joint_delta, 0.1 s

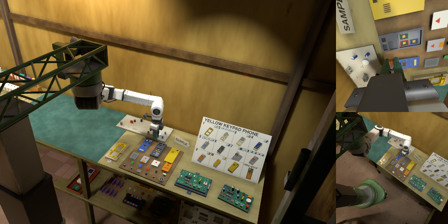R joints -30 65 101 95 -63 -82 19, 722 -177 940, 0 0 -100, -100 -4 0, 14. Torso joints 592. Base. Camera -507 -770 2084, 76 32 -57, 43 -90 7

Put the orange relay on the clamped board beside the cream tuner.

R567485486504513484434495 T499 B500500500
